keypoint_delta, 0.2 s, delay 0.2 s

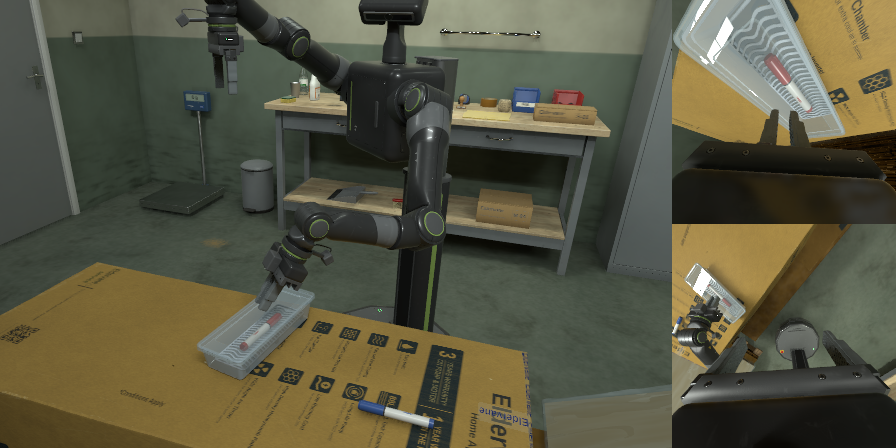R -260 146 1193, 0 100 0, -44 0 90, 110. L -144 558 893, -51 85 -14, 41 9 -91, 15. Camera 1388, 1 39 92, 100 -2 0

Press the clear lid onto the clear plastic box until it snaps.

R501499500500501500500500500 L477499493532510490529516488
